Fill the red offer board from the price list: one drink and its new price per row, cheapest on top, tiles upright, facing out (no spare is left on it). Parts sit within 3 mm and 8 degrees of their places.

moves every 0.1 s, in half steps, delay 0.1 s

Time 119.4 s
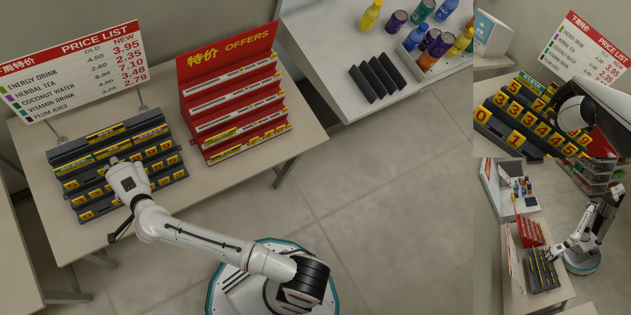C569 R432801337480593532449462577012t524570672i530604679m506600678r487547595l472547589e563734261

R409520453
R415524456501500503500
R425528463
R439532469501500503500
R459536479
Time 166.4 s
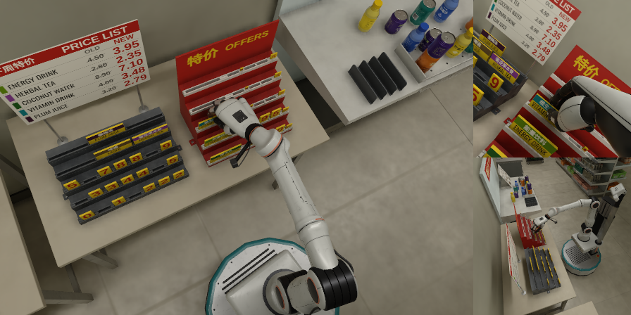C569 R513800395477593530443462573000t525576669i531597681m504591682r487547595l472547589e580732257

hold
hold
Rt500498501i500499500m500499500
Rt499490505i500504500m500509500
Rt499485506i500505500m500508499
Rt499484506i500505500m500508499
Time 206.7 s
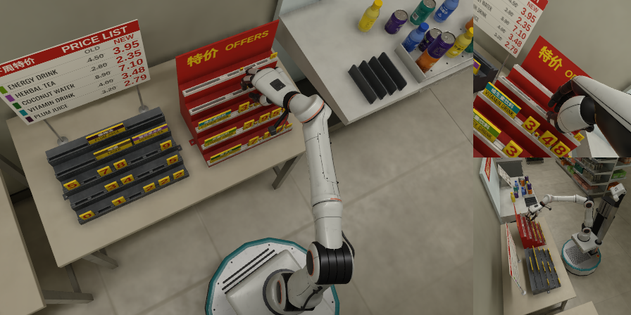C569 R538783412480594528444466575012t524569672i530604678m505601678r487547595l472547589e580733269

R396484462501500503500
R398488463501500503500
R399490461503502504500
R395490460
R396494462
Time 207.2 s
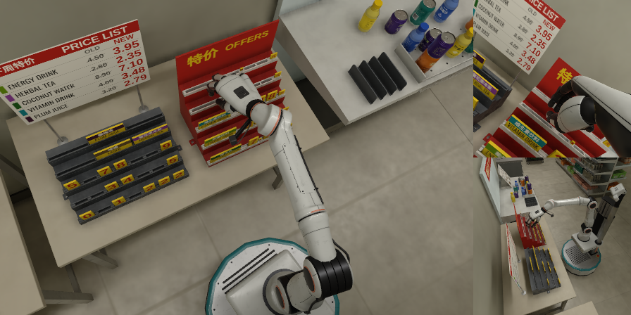C569 R510779402480593529445464576012t524569672i530604678m505601678r487547595l472547589e578733263

R395496464501502503500
R394496463
R397498465
R394500463501500503500
R395502464501502503500
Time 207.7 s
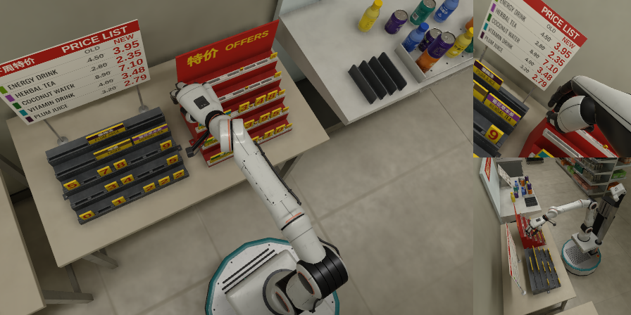C569 R481778393480593531447464576012t524569672i530604678m505601678r487547595l472547589e574733265

R395504464503502504500
R396508467
R400510468501500503500
R398512468
R404516470501502503500
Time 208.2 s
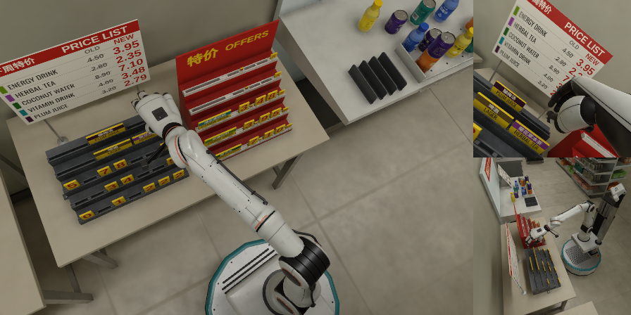C569 R452780384480593532449462577012t524569672i530604678m505601678r487547595l472547589e564735271

R407518472
R417522474
R428526479
R445530485
R459532488
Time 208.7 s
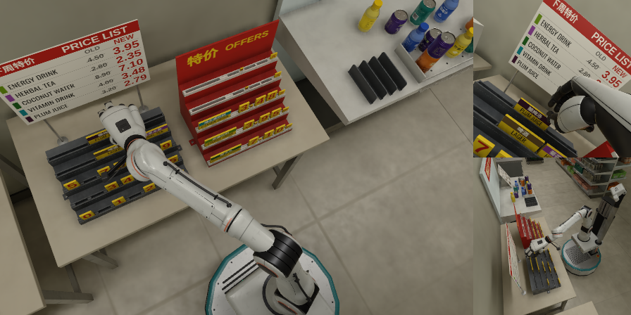C569 R428786376480593532450462578012t524569672i530604678m505601678r487547595l472547589e549741276

R479536492501500503500
R496538498
R504532500
R504520500
R502508501
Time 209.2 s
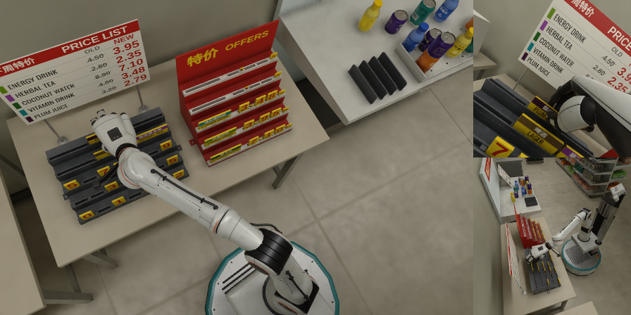C569 R422796375480592533450461578012t524569672i530604678m505601678r487547595l472547589e545743277

R502500501
hold
hold
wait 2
R506498501
hold
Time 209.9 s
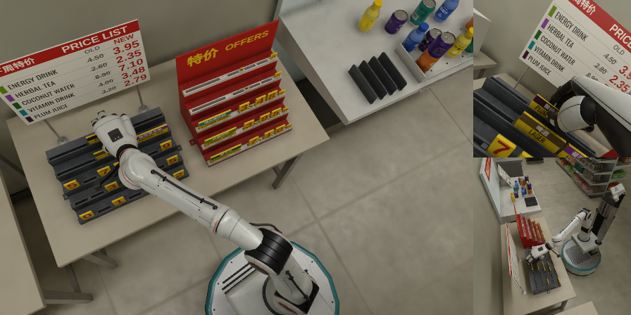C569 R422798375479592533450461577012t524569672i530604678m505601678r487547595l472547589e545743277

hold
hold
Rt502508496i501494501m500493502
hold
Ri501494501m500493502
Rt501504498i500494501m500493501
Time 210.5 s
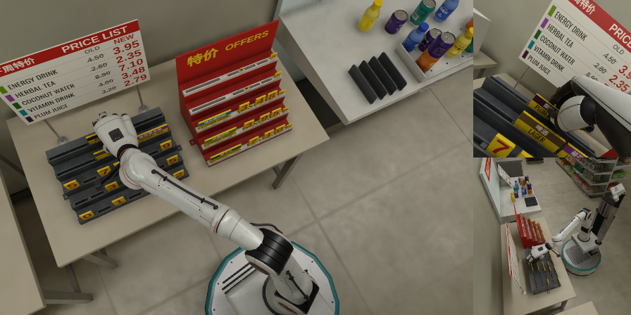C569 R422798375479592533450461577001t525575669i531599679m505596680r487547595l472547589e545743277

Rt501505497i500494501m500493501
Rt502507495i499494500m500492500
Rt502509494i499493500m500491499
Rt502512493i499492499
Rt502514493
hold
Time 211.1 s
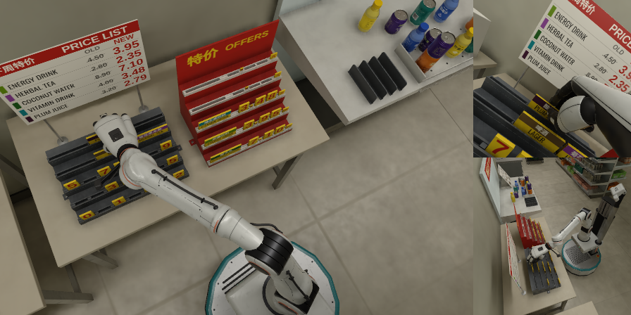C569 R422798375479592533450461577000t526575668i531595681m505592683r487547595l472547589e545743277

hold
hold
R503478499t500502500
R504460500t500503499
R511450501t499504499
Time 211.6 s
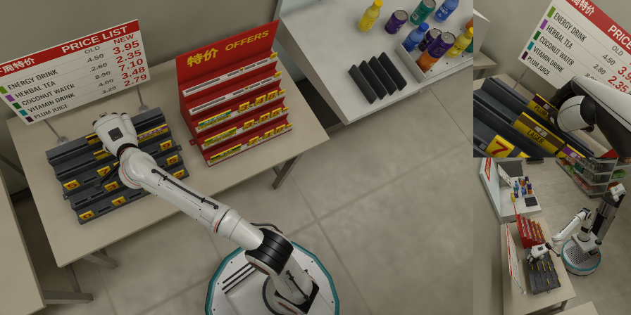C569 R422795375479592533450461577000t526575669i531595681m505592683r487547595l472547589e545743277

R518454504t499507498
R534456512500498500500t499508497
R551462518t498510496
R569466523500498500500
R580468527500498500500
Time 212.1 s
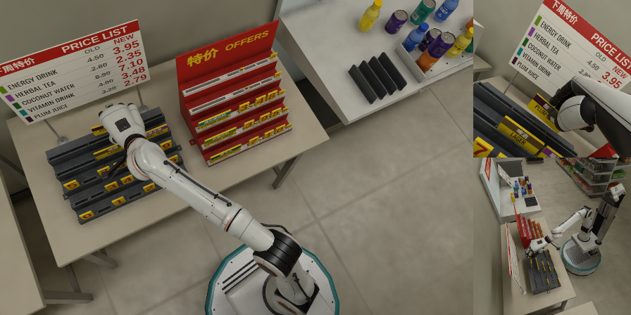C569 R431784378479592533449461577000t526575670i530596681m505591683r487547595l472547589e550741276

R593472533500496500500
R598474535500496500500
R605478536
R605480536498498499500
R605484536498496499500
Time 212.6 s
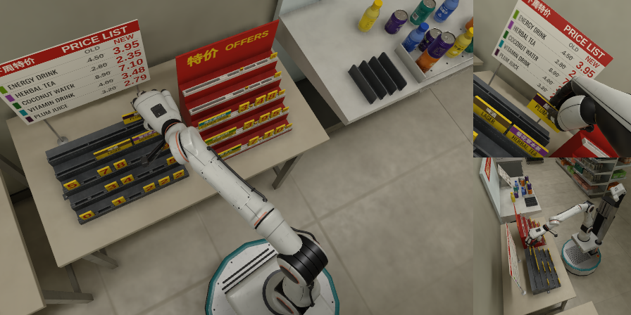C569 R456778387478592532447461575000t526576670i530596682m505591683r487547595l472547589e564736272

R605486536500496500500
R607488535500496500500
R609490536
R601496534499498497500
R599498533499498497500
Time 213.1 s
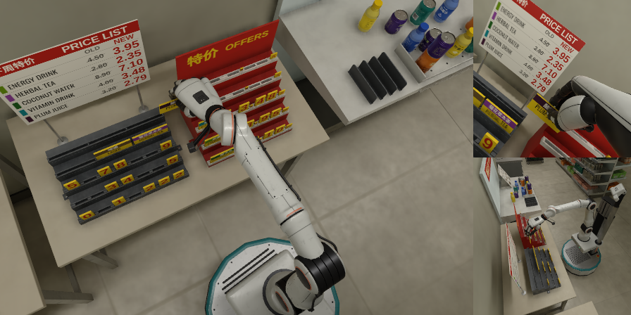C569 R485775397476592531444461573000t526576670i530596682m505591683r487547595l472547589e574733267

R588502530499498497500
R580504527
R565510522
R548514516
R527520508
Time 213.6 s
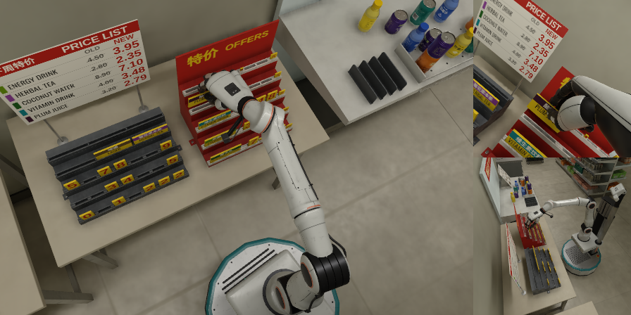C569 R506777405476592530443462573000t526576670i530596682m505591683r487547595l472547589e577733266

R508522502500500500500
R501518498
R501512498501500498500
R501508498
hold
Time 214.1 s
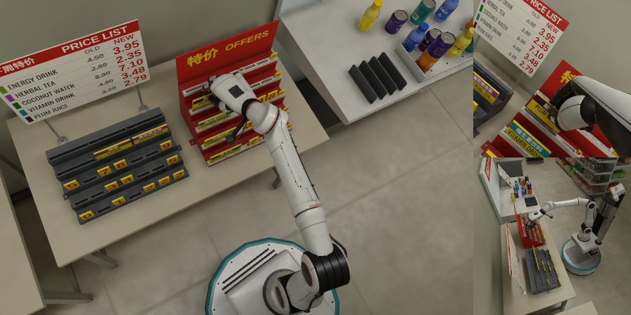C569 R508782406477592530443462572000t526576670i530596682m505591683r487547595l472547589e577733267

hold
R501498498
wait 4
R499498497
hold
hold
hold
R501500498498500499500
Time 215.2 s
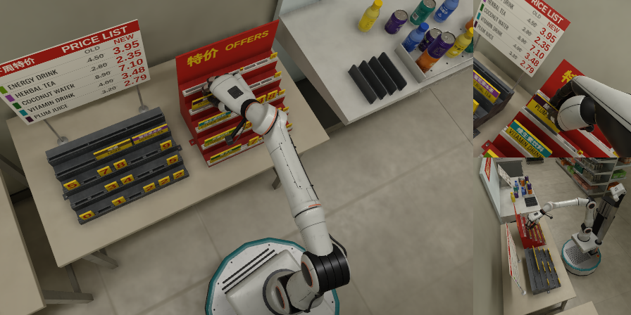C569 R507782405477592530443462572000t526576670i530596682m505591683r487547595l472547589e577733267

R500504500494502495500
R499506502494504493500
R502508501
R503508499
R503510499
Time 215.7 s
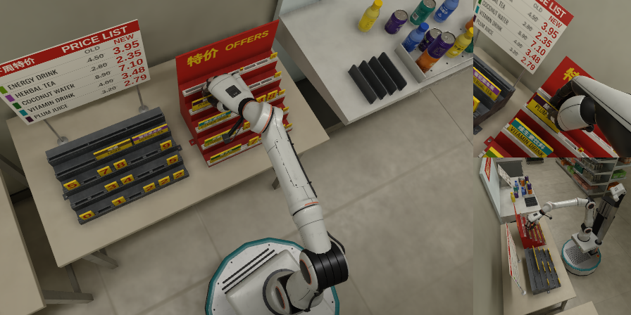C569 R507784406481594528443466575000t526576670i530596682m505591683r487547595l472547589e577733268

R501510498
R501510498
R501510498
R501510498
R503510499
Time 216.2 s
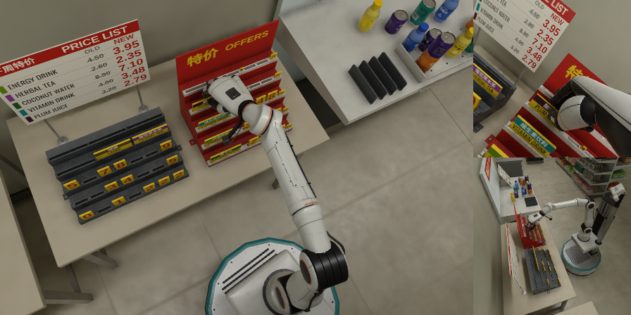C569 R507787406480594528443466575000t525576670i530596682m505591683r487547595l472547589e577733268

hold
hold
Rt499494502i500498500m500499500
Rt497487504i500504500m500508500
Rt496482505i500506500m500507499
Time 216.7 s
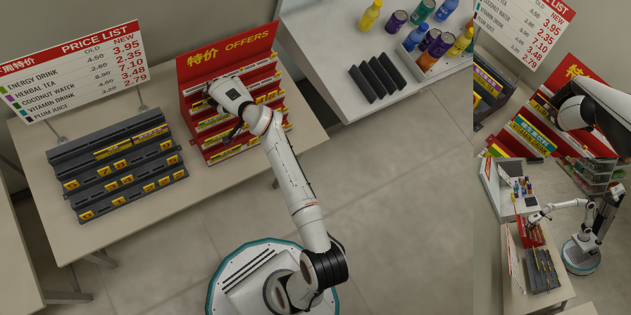C569 R507788406480594528443466574000t525574670i530597682m505592683r487547595l472547589e577733268

Rt497486503m500507499
Rt500501499i500506499m501503498
Rt502508498i500506499m501502498
Rt502510498i500506499m501502498
Ri499502499m500501498
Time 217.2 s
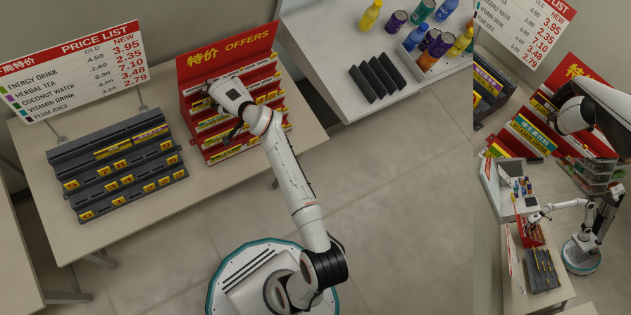C569 R508788406480594528443466575017t523565673i531607681m505600681r487547595l472547589e577733268

Rm500500498
Ri500498499
Ri500498499
Ri500498499
Ri500498499
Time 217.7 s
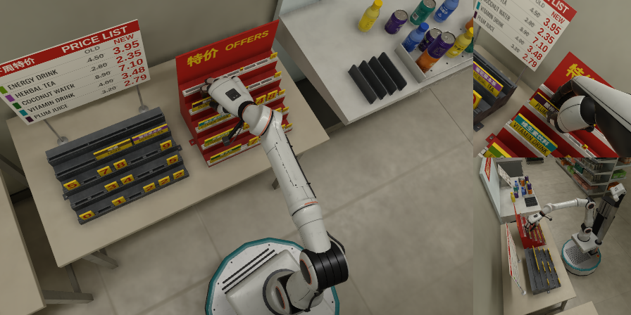C569 R508788406480594528443466575013t524569672i530606679m505600678r487547595l472547589e577733268

R501496498
R501480498
R499462497
R499456493
R494464484
R485474466
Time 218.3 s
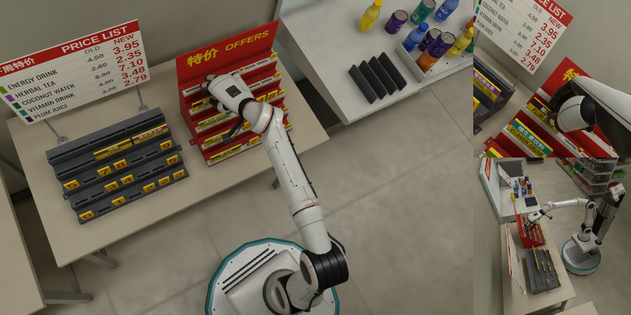C569 R507782405481594528443466575012t524569672i530604678m505601678r487547595l472547589e577733268

R476484447502502501500
R469496430
R460508420501502503500
R454522414499504502500
R451534411499504502500
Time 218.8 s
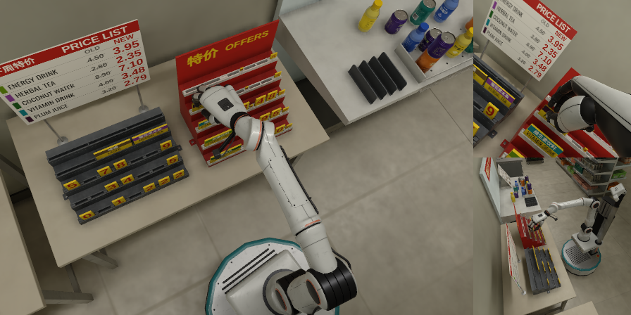C569 R500780390480593529444464575012t524569672i530604678m505601678r487547595l472547589e580732256

R449542410
R451546417501502503500
R453550425
R454552428499502502500
R457552436
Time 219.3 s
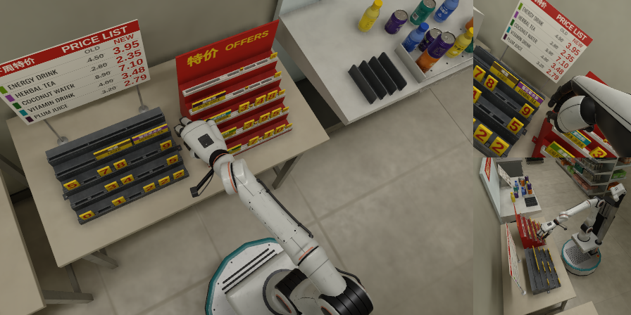C569 R487791367479593532447462576012t524569672i530604678m505601678r487547595l472547589e588733246

R457556436499502502500
R457562436499502502500
R457566440499502502500
R459570446
R466568455
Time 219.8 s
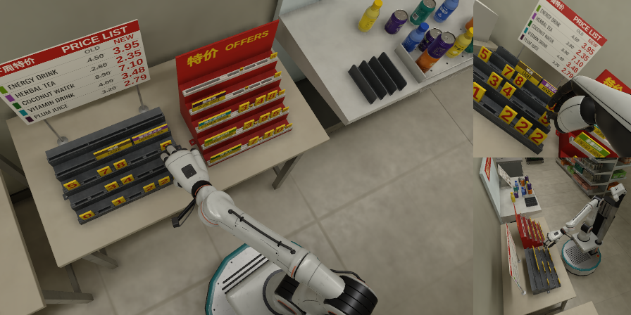C569 R475807350479592533450461577012t524569672i530604678m505601678r487547595l472547589e591733248

R473564468499500502500
R488552488
R497544496
R502528501
R503518499
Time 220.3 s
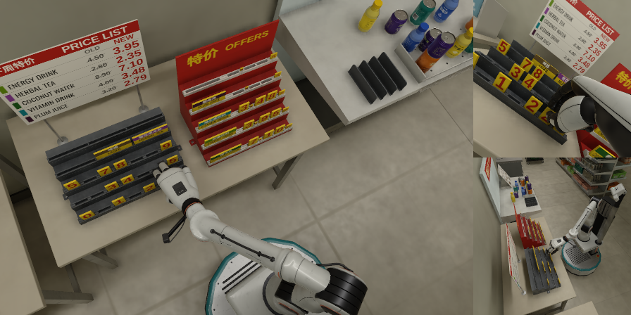C569 R469823343479592533450461577012t524569672i530604678m505601678r487547595l472547589e585733253

R502508501
R502500501
hold
hold
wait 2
R502498501
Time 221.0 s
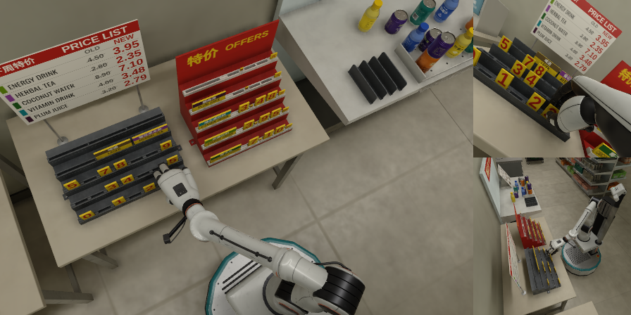C569 R469825343479592533450461577012t524569672i530604678m505601678r487547595l472547589e584732253

R503500504
hold
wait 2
R501498498t502508496i501494501m500493502
hold
Ri501494501m500493501
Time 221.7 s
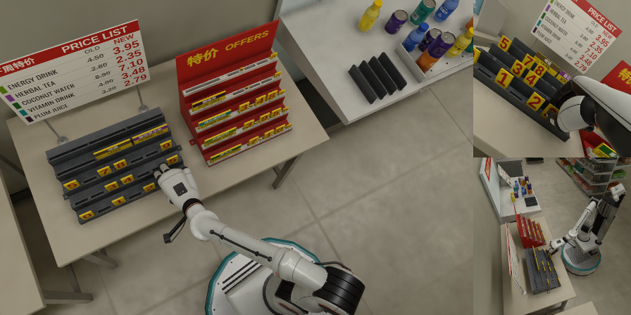C569 R469825343479592533450461577005t525573670i531601679m505597680r487547595l472547589e584732253

Rt501503498i500494501m500491500
Rt501505497i500494500m499491499
Rt501507496i500494501m499491499
Rt501510494i500494500m500489497
Rt501512493i500493500
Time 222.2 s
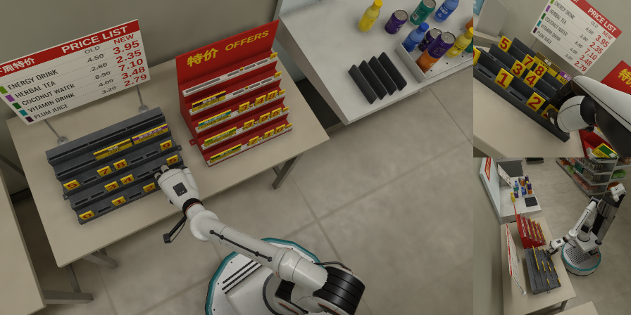C569 R469825343479592533450461577000t526575669i531596681m504592682r487547595l472547589e584732253

Rt502514492i499490498
Rt502516491
hold
Rt500503499
R502496501t501505499
R503482499t501506498
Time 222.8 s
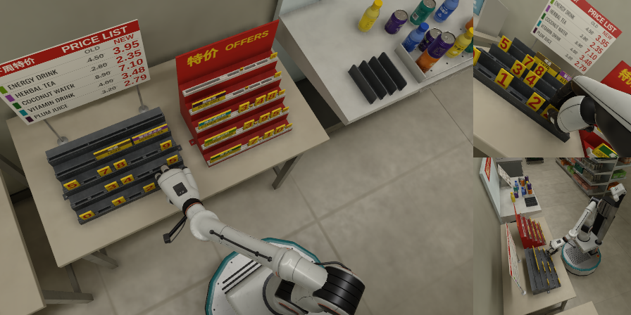C569 R469825343479592533450461577000t525575669i531595681m504591682r487547595l472547589e584732253

R504462502t501509497
R501442507t501512496
R500434513t501514494
R503428526
R515428538498498499500
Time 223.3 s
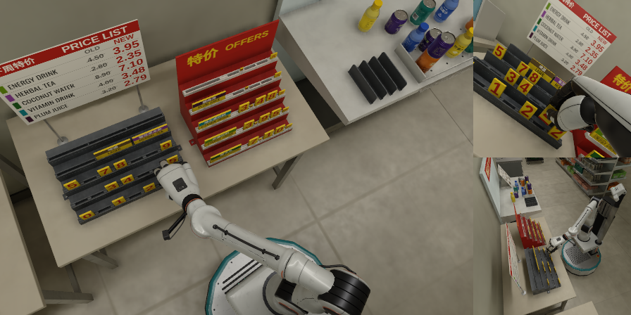C569 R469814345479592533450461577000t526575670i531596681m504590681r487547595l472547589e588733251

R532430550
R545430559500498500500
R555436561502498501500
R561442562502498501500
R566452562
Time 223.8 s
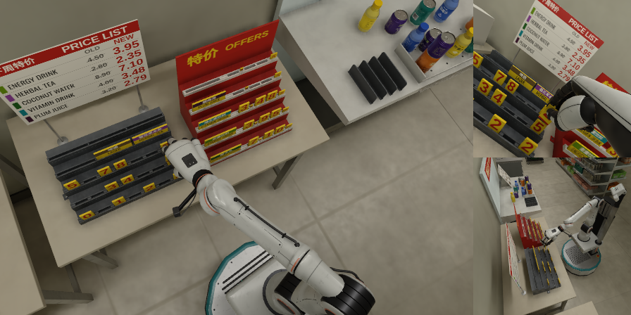C569 R478796358478592532449462577000t526575670i531596681m504590681r487547595l472547589e590733247

R567458560500498500500
R570460564
R571464564501498498500
R576466569
R581470573501498498500
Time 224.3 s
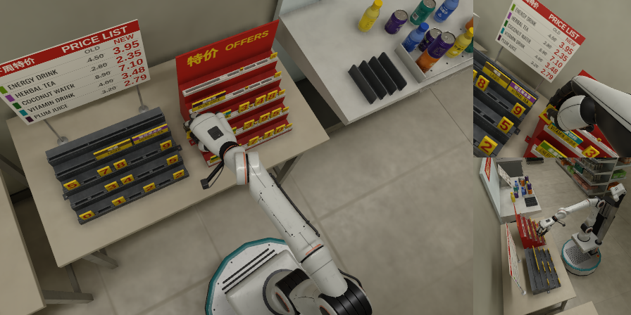C569 R496785375477593530447462576000t526575670i531596681m504590681r487547595l472547589e587733246

R578474574
R576478578501498498500
R577480580
R574484581
R568490581501500498500
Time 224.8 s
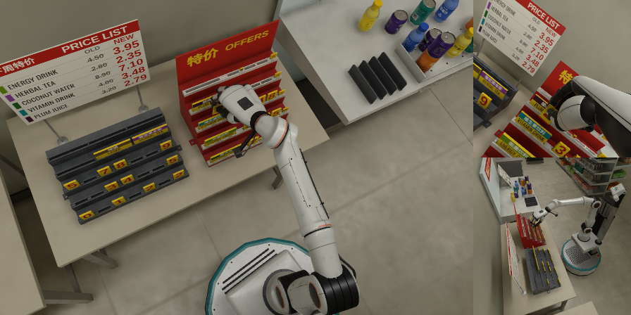C569 R517778396477593529445463575000t526575670i531596681m504590681r487547595l472547589e581732256

R561494577
R551500570502500501500
R537504557502500501500
R524510542
R511516519
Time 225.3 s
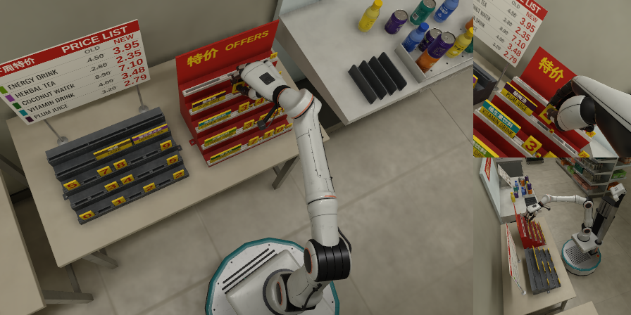C569 R532777416477593528444463574000t526575670i531596681m504590681r487547595l472547589e579734273

R504520502
R499516497
R499510497
hold
R501500498
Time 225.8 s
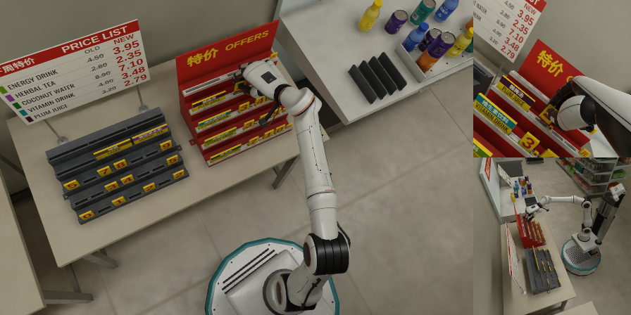C569 R533782419477593529444463574000t526575670i531596681m504590681r487547595l472547589e579735276

R501500498
R501500498500498500500
hold
hold
R498500499498496499500
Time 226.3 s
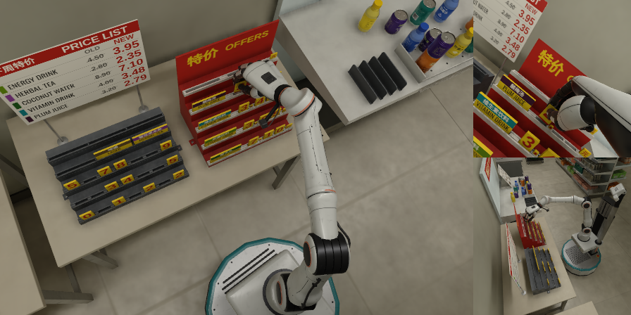C569 R533782419477593529444463574000t526575670i531596681m504590681r487547595l472547589e579735276

R496502500496488494500
R497504501497486492500
R500506500
R501508498
R501510498
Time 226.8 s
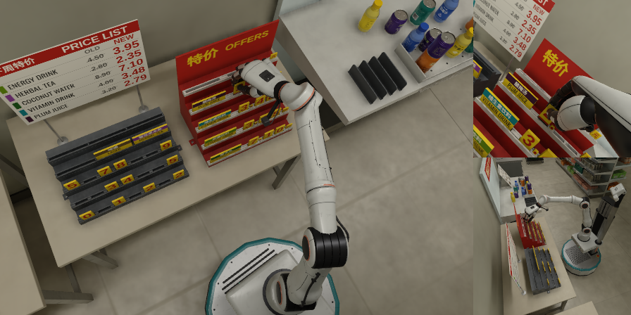C569 R532783419479594526437467570000t526575670i531596681m504590681r487547595l472547589e579736280

R501510498
R501510498
R501510498
R501510498
R501508498
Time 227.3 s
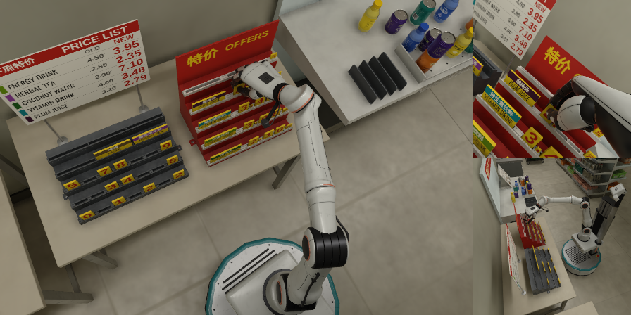C569 R532787419478594525437467570000t526575670i531596681m504590681r487547595l472547589e579736280

R501504498
hold
hold
Rt496489503i500503500m500508500
Rt494483504i500505500m500507499
Rt493483504i500506500m500507499
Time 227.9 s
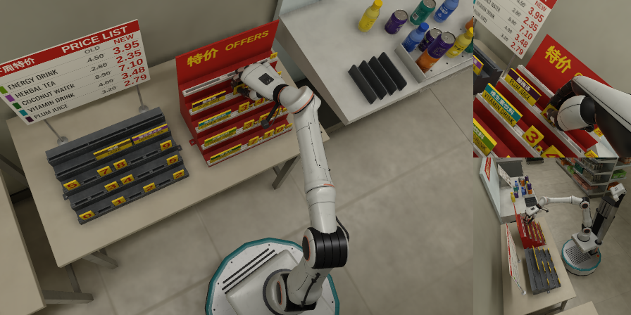C569 R532788419478594526437466570000t526575670i531597681m504591681r487547595l472547589e579736280

Rt498493502i500504500m500506500
Rt502506499i500504499m501503499
Rt504509498i500505499m501502498
Rt503508498i499504499m501503498
Ri499499499m501504498
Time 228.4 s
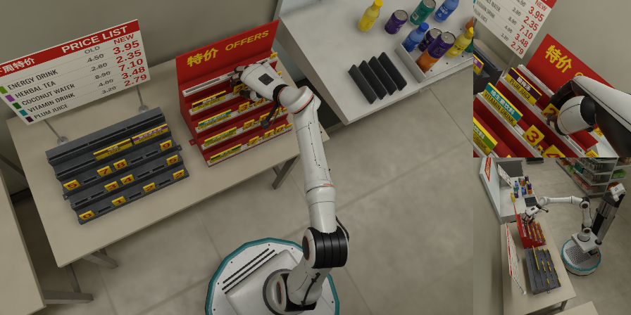C569 R532788419479594526437467570015t522565673i531605681m505599679r487547595l472547589e579736280

hold
Ri500497499
Rm500502502
Rm499500502
R500496500m498497502
R500482500m498496502
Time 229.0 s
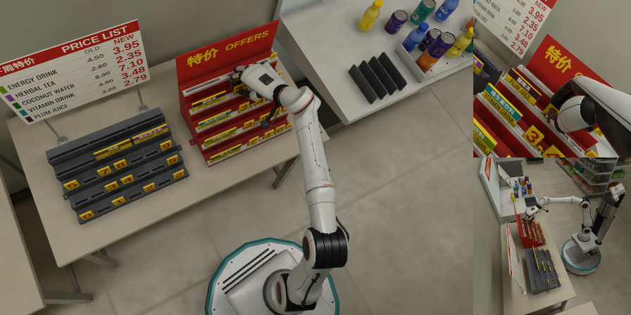C569 R532788419478594526437466570012t524569672i530603679m506601679r487547595l472547589e579736279

R499464497m498496501
R494456493m500500499
R486462487i500501499m501502498
R467470476m502503498
R445476461500502500500
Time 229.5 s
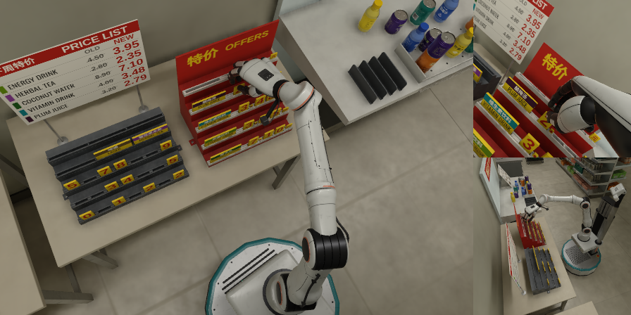C569 R530780418479594526437467570011t524569672i530603678m505599678r487547595l472547589e579736279

R426480450
R416486443502502501500m500501500
R412492439501504503500
R409496435501504503500
R409500435
